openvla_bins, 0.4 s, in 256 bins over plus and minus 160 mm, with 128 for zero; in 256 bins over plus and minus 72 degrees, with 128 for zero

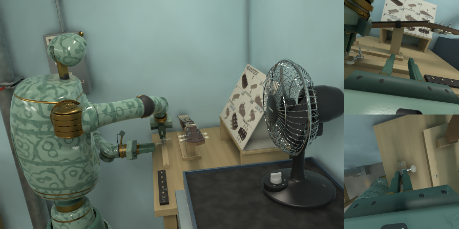R -51 114 1735, 6 75 65, 99 -10 3, 8. L -95 156 1554, 99 -12 3, 6 33 -94, 36. Base. Camera 735, -9 -94 -33

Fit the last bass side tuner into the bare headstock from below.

127 116 124 128 128 128 1 128 128 128 128 128 128 83 128 128 128
